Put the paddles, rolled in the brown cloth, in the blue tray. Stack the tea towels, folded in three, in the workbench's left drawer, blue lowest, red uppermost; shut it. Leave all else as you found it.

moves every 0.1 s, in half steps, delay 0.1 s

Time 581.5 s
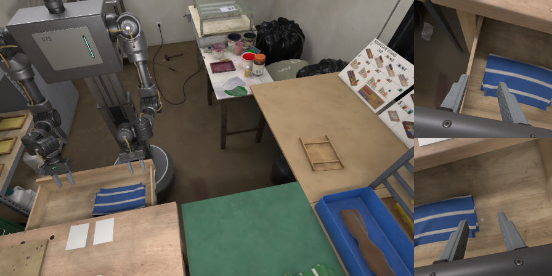C551 R325731373507592462402500482046e284700454 L407731389508592462402501481046e419696471

L495500503501500496500e502506519
L492502506503498497500e503506523
L494502509505498497500e502508525
L493502513505498497500e502506525
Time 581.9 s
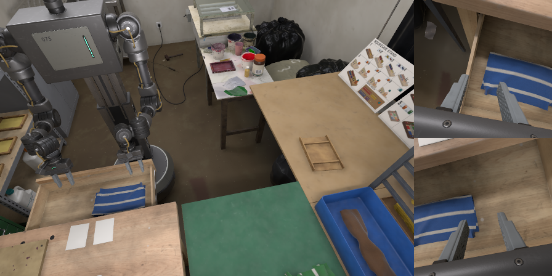C551 R325731374507592462402500482046e283699454 L406732390511593465402504480046e418697476

L492506519506498499500e504508528
L492506525506500499500e504508530
L491506529508500502500e504506528
L491508531510500502500e502506527
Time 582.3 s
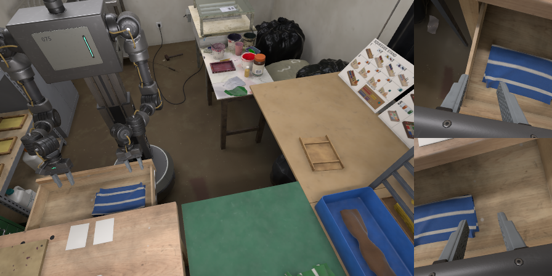C551 R325731373507592462402500482046e283699454 L404733394512594469402506480046e418699481

L490510535509500504500e502504525
L490508535507500504500e502504525
L490508535507500506500e501504523
L489508530507502506500e502504519
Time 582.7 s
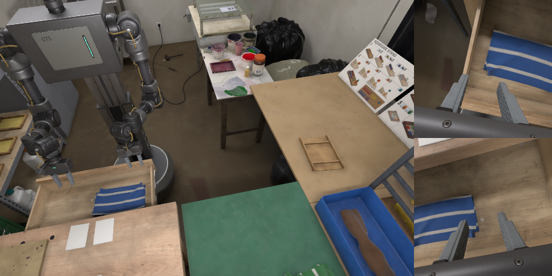C551 R325731374507592462402500482046e283699454 L402735401509597476402504481046e418700487

L490508526507502506500e501502515
L491506523505500505500e501502513
L494504517503500503500e502500509
L498502510e501500504
